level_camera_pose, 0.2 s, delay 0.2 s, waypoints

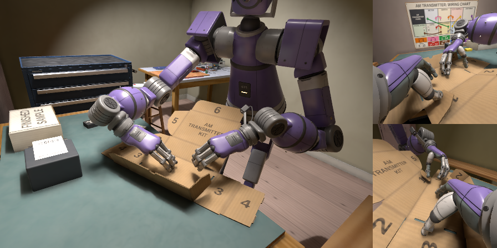R -69 390 595, 31 90 30, 82 -10 -56, 96, tips 18 -11 122, 21 106 124, 4 106 126, -12 107 122. L 67 362 555, -51 82 26, 73 24 64, 42, tips 15 -18 125, 21 -75 125, 4 -75 125, -12 -76 122. Base. Camera 419, 2 41 91, 100 -5 0
R483597399531590530582490444096t500500500i500500500m500500500r500500500 L517591389449582526573524564042t500500500i500500500m500500500r500500500 B500500500

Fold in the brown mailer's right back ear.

R483600400532589532582491444096t495503500m499499501r498490502 L508580380465589529590524537075t500519499i500481500m500482500r500482500 B500499500
